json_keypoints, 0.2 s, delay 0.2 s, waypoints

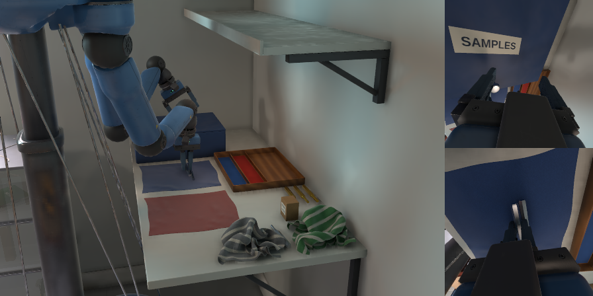R 354 210 32, -3 0 -100, 100 -8 -3, 14. L 409 433 185, 50 -4 -87, 87 -6 50, 94. Base. Camera 9 -1374 709, 28 90 -35, 95 -30 -1
{"right": {"points": [358.3, 210.3, 152.2, 337.0, 211.6, 32.9, 371.2, 208.8, 31.7]}, "left": {"points": [349.3, 437.3, 288.8, 458.1, 429.5, 213.0, 359.4, 436.6, 156.3]}, "base": [0.0, 0.0, 0.000]}

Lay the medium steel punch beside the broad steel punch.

{"right": {"points": [357.6, 208.4, 148.2, 334.4, 209.8, 29.0, 372.6, 206.7, 27.7]}, "left": {"points": [350.0, 437.5, 288.6, 458.4, 429.5, 212.3, 359.6, 437.6, 156.1]}, "base": [0.3, 0.3, 0.000]}
